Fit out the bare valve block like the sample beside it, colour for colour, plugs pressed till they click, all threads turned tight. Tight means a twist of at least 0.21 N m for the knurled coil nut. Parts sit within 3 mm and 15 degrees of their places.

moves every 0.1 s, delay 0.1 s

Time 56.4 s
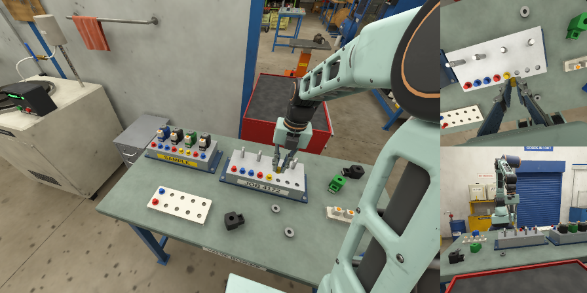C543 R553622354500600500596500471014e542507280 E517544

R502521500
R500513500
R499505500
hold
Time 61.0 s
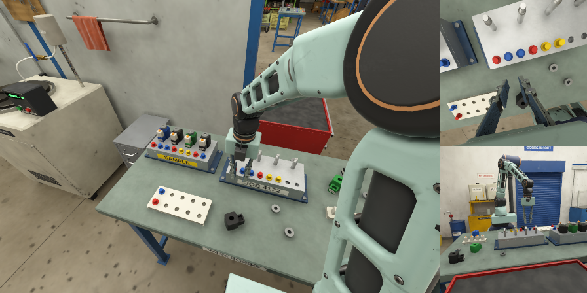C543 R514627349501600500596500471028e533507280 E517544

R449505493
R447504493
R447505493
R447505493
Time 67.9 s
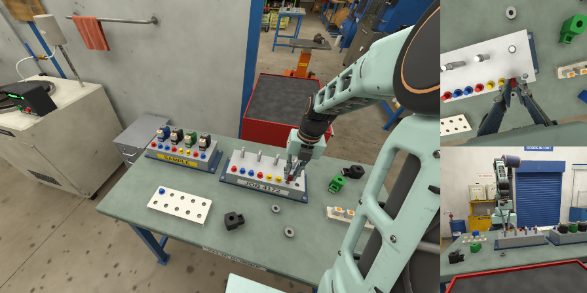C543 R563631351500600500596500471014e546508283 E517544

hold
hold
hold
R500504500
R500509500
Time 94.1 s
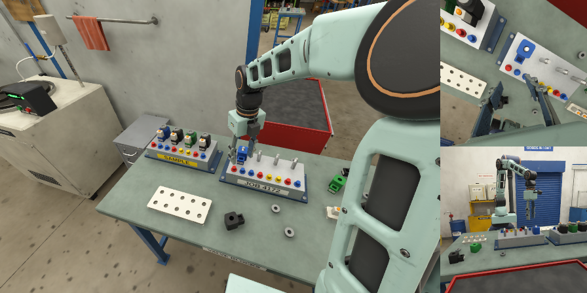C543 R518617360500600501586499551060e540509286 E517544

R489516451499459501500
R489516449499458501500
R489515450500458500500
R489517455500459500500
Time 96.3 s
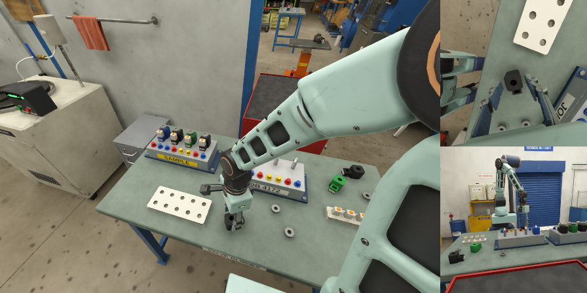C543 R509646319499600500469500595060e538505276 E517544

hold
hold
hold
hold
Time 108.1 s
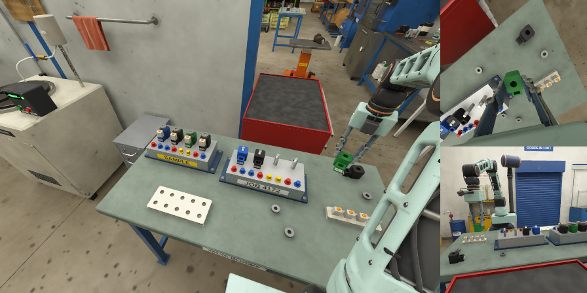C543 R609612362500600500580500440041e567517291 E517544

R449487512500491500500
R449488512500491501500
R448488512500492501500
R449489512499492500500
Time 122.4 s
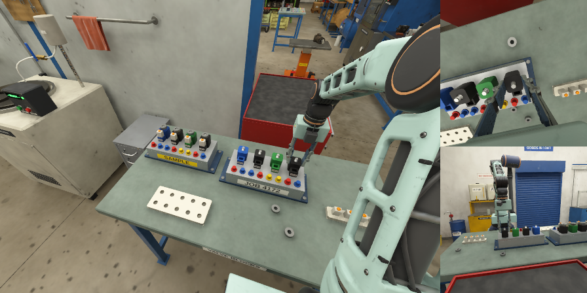C543 R574628368500600500596500471042e557516294 E517544

hold
hold
R500496500
R501490500
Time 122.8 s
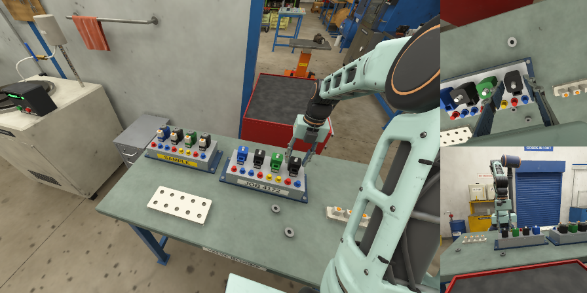C543 R574628368500600500596500471052e557516294 E517544

R501482500
R500478500
R498483498500499500500
R496489494500496500496
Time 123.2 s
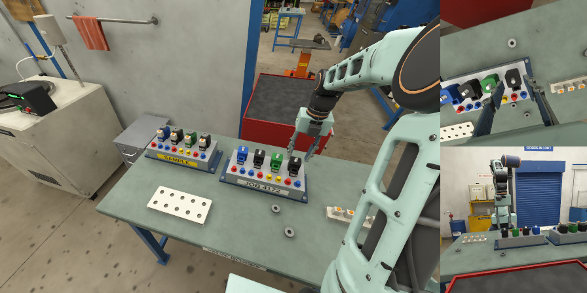C543 R574620368500600500596500471052e556514292 E517544

R491494485500488500500
R485494476500480500500
R481494469500470500500
R480494467499463501500
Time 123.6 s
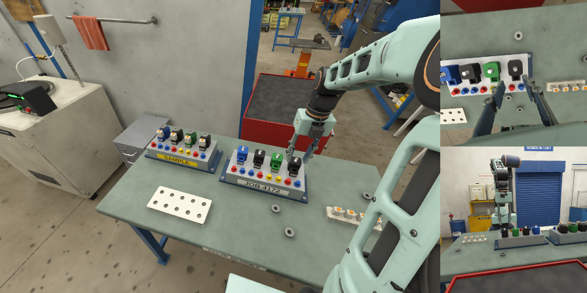C543 R569617361500600501600500493048e553510285 E517544

R479494466499459501500
R479494466500458500500
R479498466500457500500
R479504467499457501500
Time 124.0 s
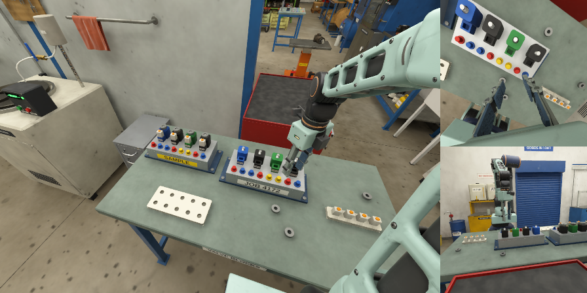C543 R559615346501600501585499553048e548504271 E517544

R482515473499459501500
R486525478499459500500
R491533486500458500500
R496538493500457500500
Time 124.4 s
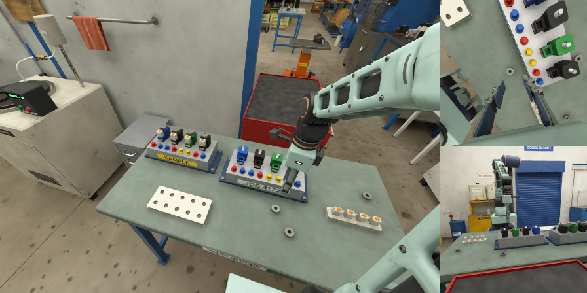C543 R552623334501600500537499593048e543502264 E517544

R499538498500459500500
R500537500500462500500
R500535499500469500500
R500531500500476500500
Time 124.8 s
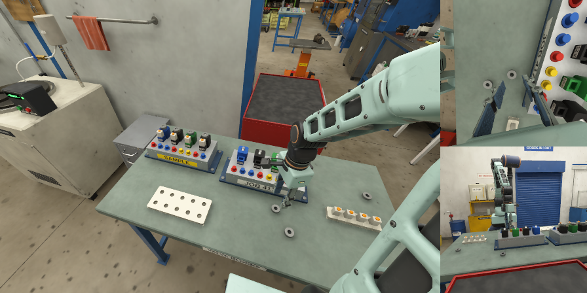C543 R552640333500600500478500598048e549505273 E517544

R500522500500486500500
R500514500
R500506500
R500501500500500500500
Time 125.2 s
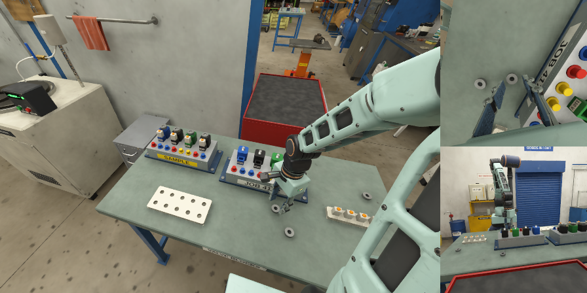C543 R552648333500600500462500592048e554508281 E517544

hold
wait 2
R499501498
R498503495
R498507496
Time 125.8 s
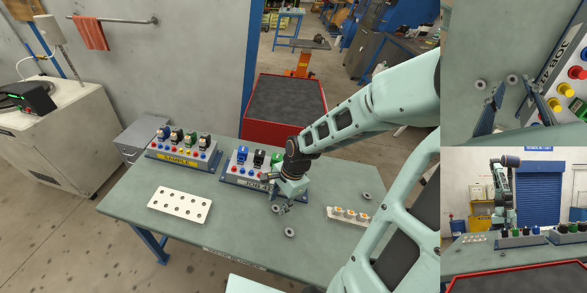C543 R551649333500600500462500592048e554508281 E517544

R499511498
R499511499
R500507500
R500503500
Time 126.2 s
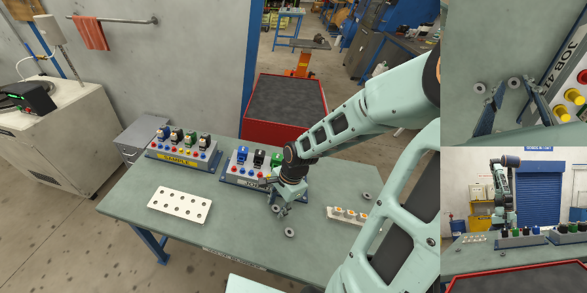C543 R551653332500600500461500592048e554510284 E517544

hold
hold
R500500500500500500472
hold
hold
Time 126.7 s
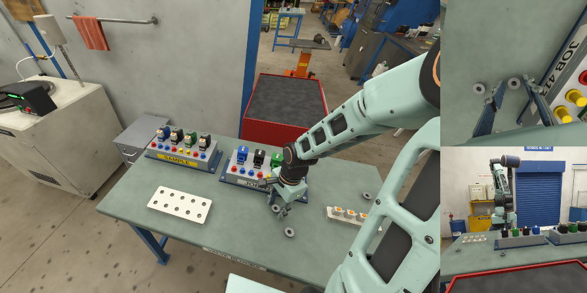C543 R551653332500600500462500592048e554510284 E517544

hold
hold
hold
R500499500
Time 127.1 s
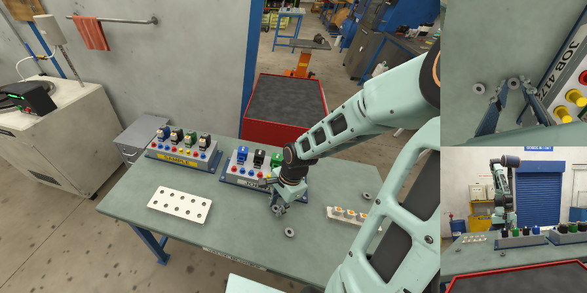C543 R551653332500600500462500592031e555510285 E517544

R500494500
R500486500
R500473500501497500500
R500462501500494500500
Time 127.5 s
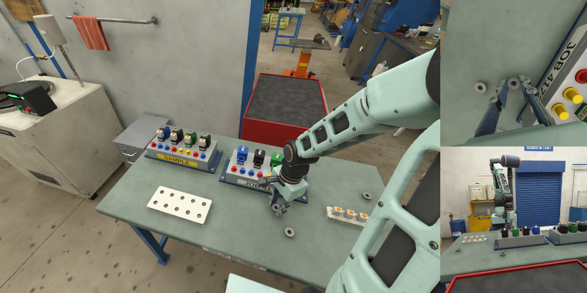C543 R551652332500600500461500592030e554509282 E517544

R498454502500490500500
R496451506500486501500
R492453515500483501500
R487459525499481501500
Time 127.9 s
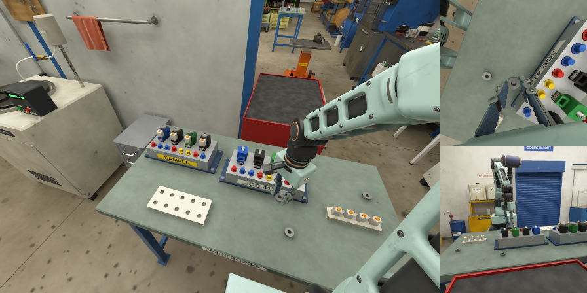C543 R550635332501600501451499587030e547503267 E517544

R482469535499481500500
R479480540500482500500
R478488543500482500500
R477491545500481500500
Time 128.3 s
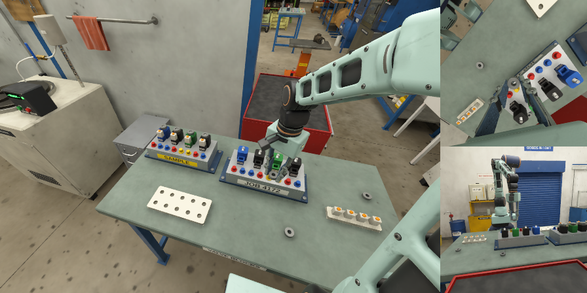C543 R543618347500600500427500569030e547504271 E517544

R476492546501481501500
R476492545501481501500
R478492541501482500500
R480493538501482500500
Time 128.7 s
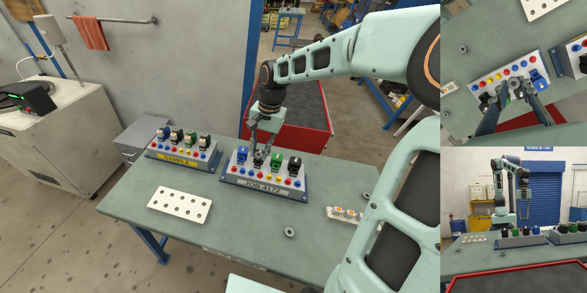C543 R533613366500600500411500545030e552511288 E517544

R483497532501483500500
R486501528501484500500
R490511520501488500500
R494518512500492501500
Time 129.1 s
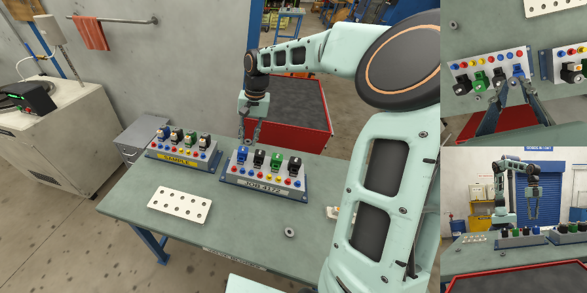C543 R525612381500600500402500521030e553519301 E517544

R497518505500496501500
R499512501
R500505500
hold
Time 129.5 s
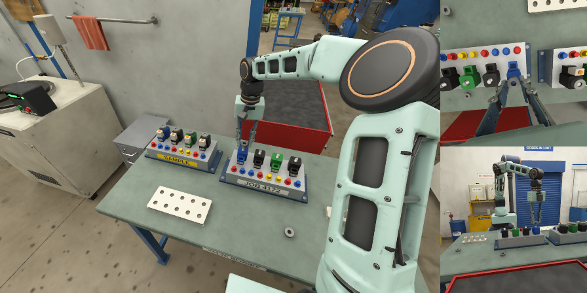C543 R524618384499600500401499513030e553523306 E517544

hold
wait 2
R499504500
R499509500
R500511500
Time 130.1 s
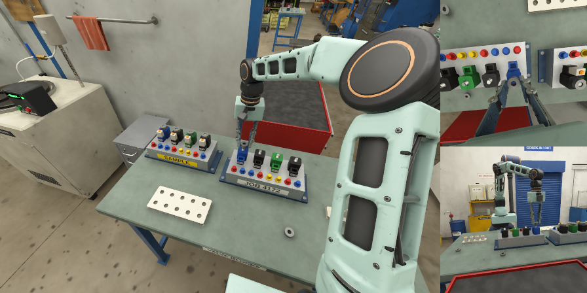C543 R524619384499600500401499513030e553523306 E517544

R500509500501503500500
R500505500501523499500
R500503501500544499500
R501503501499553499500
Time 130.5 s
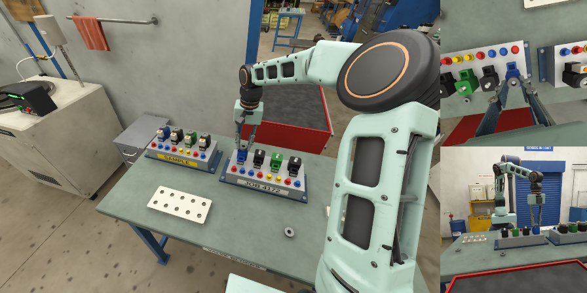C543 R523622384499600501402499520030e552523307 E517544

R500503501500556499500
R500503501500557499500
R500502501500556499500
R500502501500557499500
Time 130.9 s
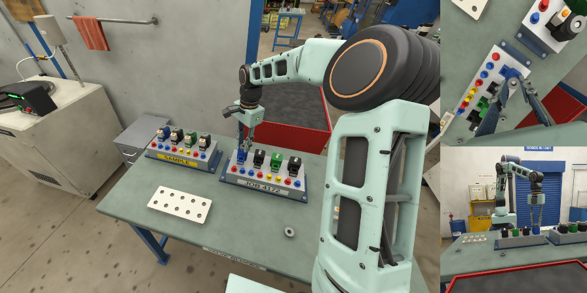C543 R523622385500600501453499588030e546522306 E517544

R500502501500557499500
R500502501500555499500
R500502501500556499500
R500502501500556500500
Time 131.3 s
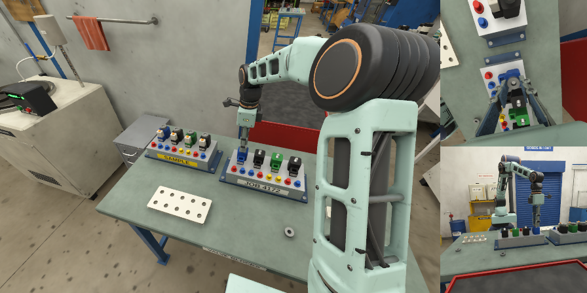C543 R523623384500600500535499594030e541521305 E517544

R500502501500556500500
R500501501500556499500
R500501501500557499500
R500501501500557499500
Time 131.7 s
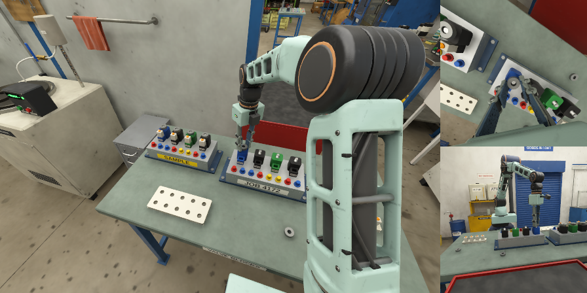C543 R523623384500600500593500538030e535520305 E517544

R500501501501556499500
R500501501501556499500
R500501501501555499500
R500501501500556499500
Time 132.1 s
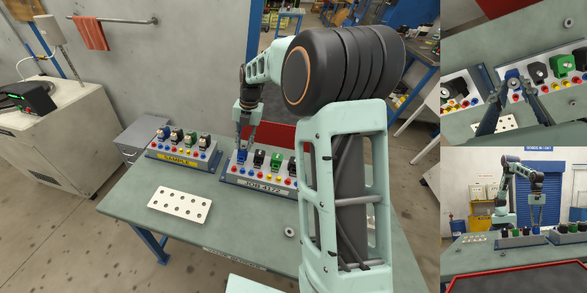C543 R524623384500600500590500456030e530520304 E517544

R500500501500555499500
R499500501500556499500
R499500501500556499500
R499500501500555499500
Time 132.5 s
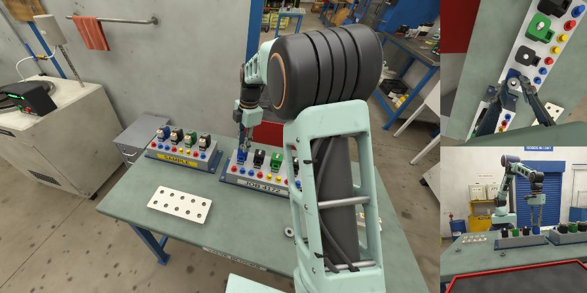C543 R524623384500600499527500404030e525521304 E517544

R499500501501555499500
R499500501501555500500
R499499501501555500500
R499499501500545500500
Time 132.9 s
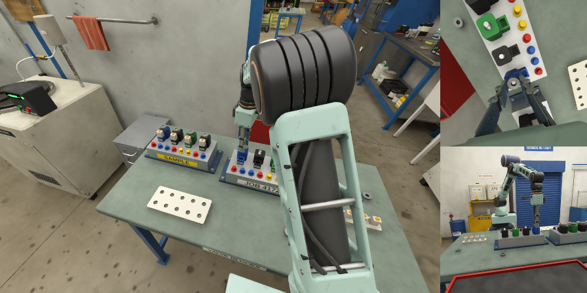C543 R524623384499600500447499415030e520522303 E517544

R499499501500534500500
R499499501501519499500
hold
R499499501500501500500
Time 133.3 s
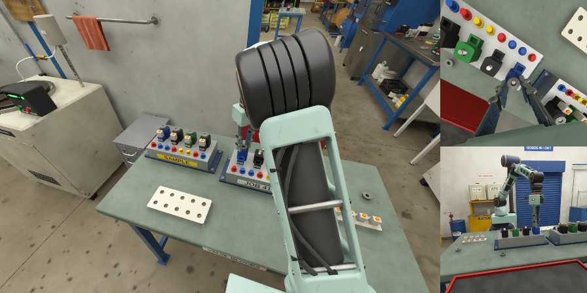C543 R524623384499600500413499451030e516523303 E517544

hold
hold
R499499501501499500511
hold
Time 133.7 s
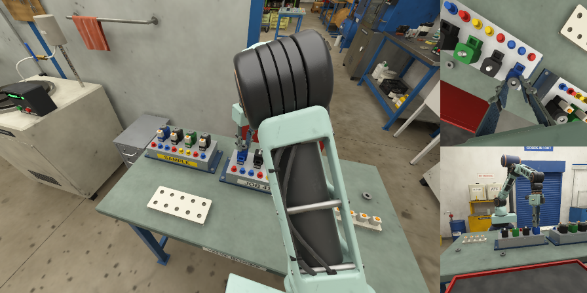C543 R524623384500600500411500454030e516523303 E517544

hold
hold
R500500500499496500500
R500500500499477500500
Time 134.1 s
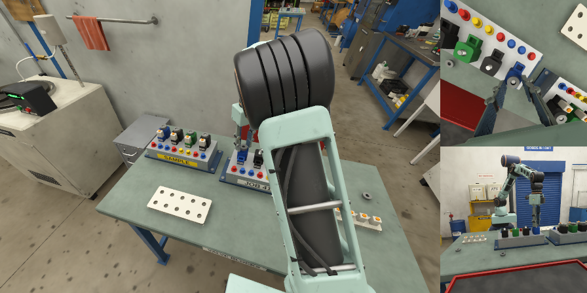C543 R524623384500600500411500454041e516523303 E517544

R500501500500456500500
R501500499500447501500
R501500499499446501500
R500500500500446500500
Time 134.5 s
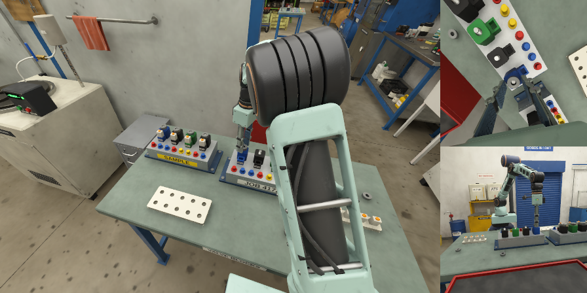C543 R524623384500600500449500414041e520522303 E517544

R500500500500445500500
R500500500500446500500
R500501501499445501500
R500501500499445501500
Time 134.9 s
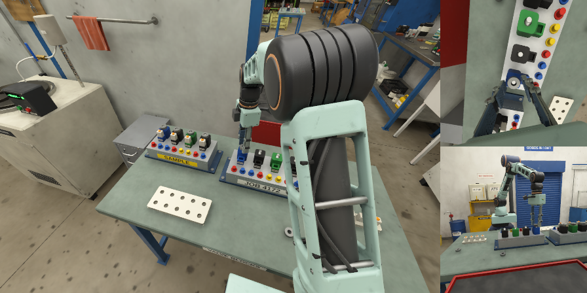C543 R524623384500600500528500404041e525521303 E517544

R500500500500445500500
R500500500500446500500e508499500
R500500499500445501500
R500501500499445501500
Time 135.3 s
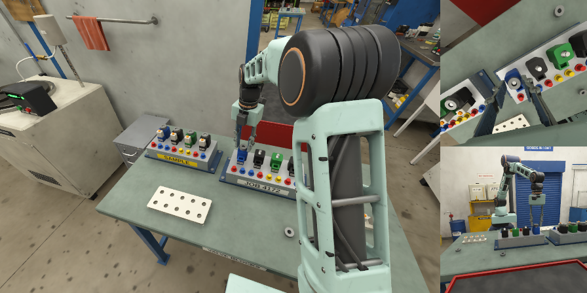C543 R523623385501600500590499456041e530520304 E517544

R501500500500446500500
R500500500500445500500
R500500499500446500500
R500500500500446500500
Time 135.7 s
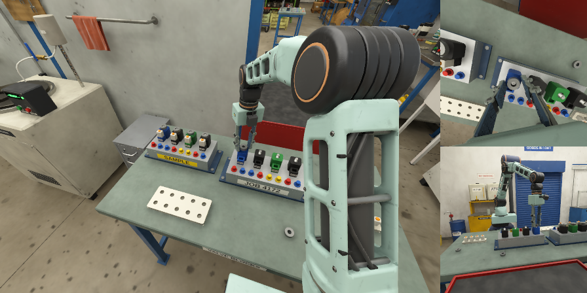C543 R524623384501600500593499537041e535520304 E517544

R500500500499446501500
R500500500499446501500
R501501500500445500500
R500501500500445500500
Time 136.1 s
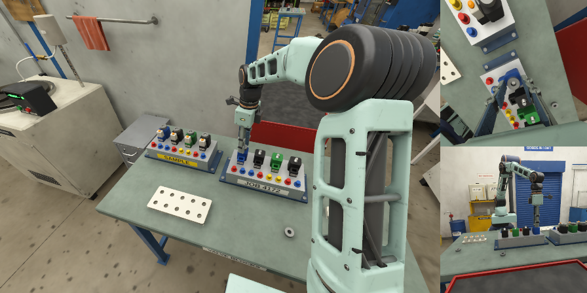C543 R523623384500600500546500589041e541521305 E517544

R500500500500445501500
R500500501500445501500
R500500500500447501500
R500500500500461500500
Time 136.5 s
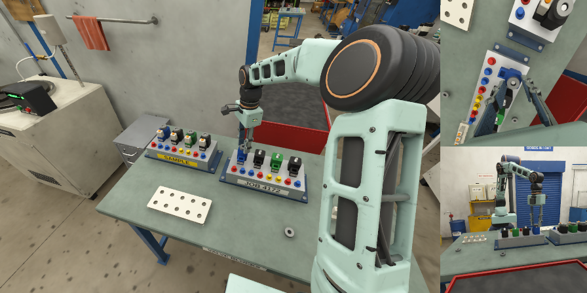C543 R523623384500600500455500590041e547522306 E517544

R500500500500475500484
R500500500500489500500
R501500500500497500500
hold
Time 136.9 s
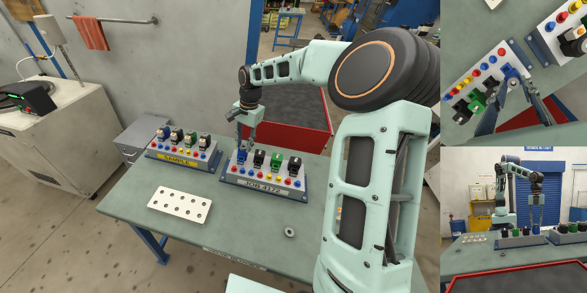C543 R524623385500600500423500564031e550523307 E517544

R500500500500504500500
R500500500500523500500
R500500500500544500500
R500500500500553499500
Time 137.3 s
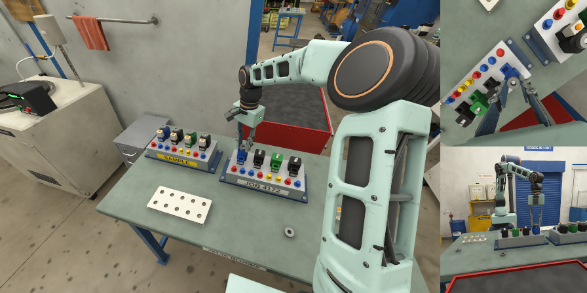C543 R524623384500600500433500574030e549523306 E517544

R499500500500555499500
R499500500500555499500
R499500501500555500500
R499500501500555500500
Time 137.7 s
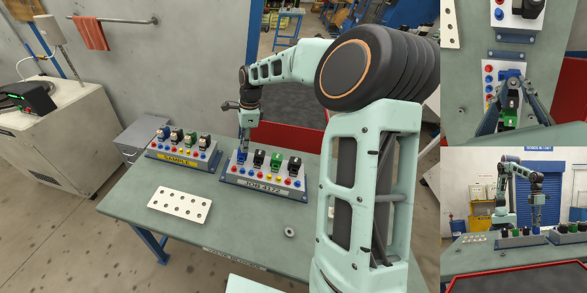C543 R524623384500600500497500600030e543521306 E517544

R499500501500555499500
R499499501500554499500
R499499502501555499500
R499499502501555499500
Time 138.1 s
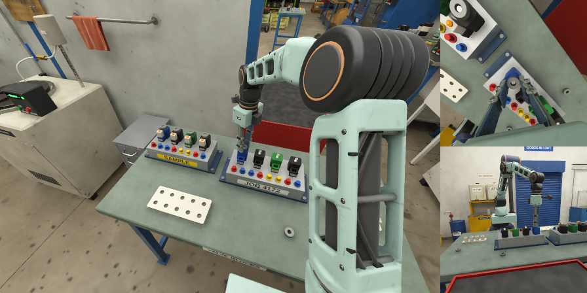C543 R524623384500600499578500562030e537521305 E517544

R500499502501554500500
R500499502501554500500
R500499501501554499500
R500499501501556499500
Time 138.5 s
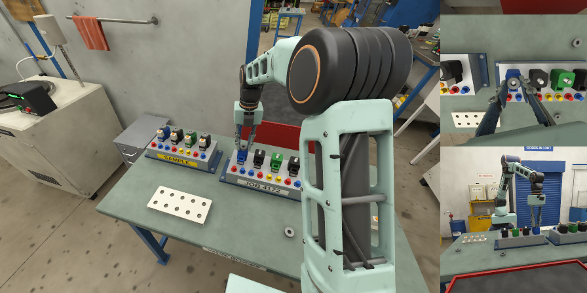C543 R524623384500600499599500485030e532521305 E517544

R500499501501555499500
R500499501500555500500
R500498501501555500500
R500498501501555499500
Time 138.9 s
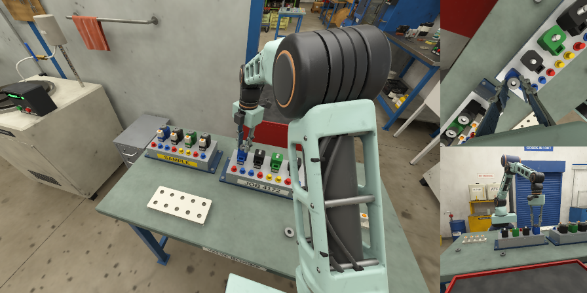C543 R524624384500600499564499423030e527521304 E517544

R499498501500555499500
R499498501500555500500e484503499
R499498501501554500500
R499498501501554499500
